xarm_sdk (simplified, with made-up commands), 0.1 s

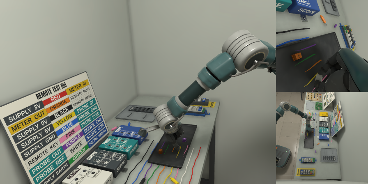R 377 -504 37, -24 25 -94, -73 -69 0, 3, tips 16 33 124, 16 59 125, 7 45 64, -10 42 57, -22 41 52. Base. Camera 1067 -64 561, -70 -64 -32, -65 76 -10
arm.set_servo_cartesian([377.2, -504.4, 37.3, 179.7, 20.5, -46.8])
arm.set_gripper_position(30)
arm.move_thumb(15.8, 33.5, 123.9)
arm.move_index(16.3, 59.1, 125.5)
arm.move_middle(6.8, 44.7, 64.3)
arm.move_ring(-10.1, 42.2, 57.5)
arm.move_little(-21.8, 41.3, 51.9)
base.move(0.0, 0.0, 0.0)

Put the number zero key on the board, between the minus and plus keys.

arm.set_servo_cartesian([377.5, -503.7, 35.9, 179.2, 36.3, -46.9])
arm.set_gripper_position(0)
arm.move_thumb(16.8, 43.9, 120.9)
arm.move_index(17.9, 48.7, 121.8)
arm.move_middle(6.8, 45.2, 63.2)
arm.move_ring(-10.1, 42.8, 56.4)
arm.move_little(-21.5, 41.2, 51.8)
base.move(0.1, -0.1, 0.0)
